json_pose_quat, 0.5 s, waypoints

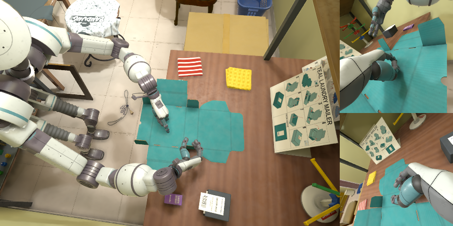R 883 -153 914, -9 93 -35, 91 -7 -41, 28, tips 22 34 153, 30 83 154, 6 82 154. L 708 10 764, 8 -10 -99, -70 70 -12, 0, tips 44 -96 117, 40 -136 150, 8 -50 80. Base. Camera 849 -447 1881, -8 41 -91, 99 12 -3
{"right": {"position": [0.883, -0.153, 0.914], "rotation": [0.496, -0.675, -0.469, -0.280], "gripper": 0.028, "thumb": [0.022, 0.034, 0.153], "index": [0.030, 0.083, 0.154], "middle": [0.006, 0.082, 0.154]}, "left": {"position": [0.708, 0.010, 0.764], "rotation": [0.017, -0.382, 0.922, -0.060], "gripper": 0.000, "thumb": [0.044, -0.096, 0.117], "index": [0.040, -0.136, 0.150], "middle": [0.008, -0.050, 0.080]}, "base": [0.000, 0.000, 0.000]}

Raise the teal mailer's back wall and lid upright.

{"right": {"position": [0.907, -0.132, 0.867], "rotation": [0.556, -0.684, -0.349, -0.318], "thumb": [0.021, 0.034, 0.153], "index": [0.030, 0.082, 0.155]}, "left": {"position": [0.709, 0.011, 0.752], "rotation": [0.010, -0.382, 0.923, -0.033], "index": [0.040, -0.130, 0.152]}}
